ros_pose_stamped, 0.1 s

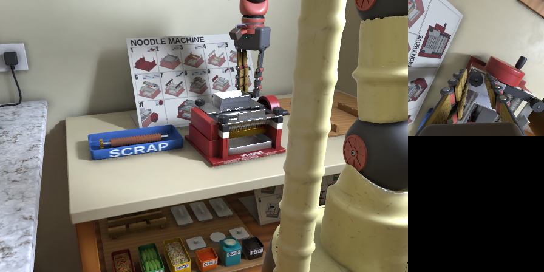R 615 -46 138, -1 0 -100, -84 -54 1, 34. Camera -359 430 432, 87 -30 -38, -32 -95 0
pose: {position: {x: 0.6147, y: -0.0457, z: 0.1380}, orientation: {x: 0.878, y: -0.479, z: -0.004, w: 0.001}}
gripper: {position: 0.0339}

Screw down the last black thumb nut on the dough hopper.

pose: {position: {x: 0.6153, y: -0.0459, z: 0.1374}, orientation: {x: 0.967, y: -0.256, z: -0.004, w: 0.002}}
gripper: {position: 0.0210}
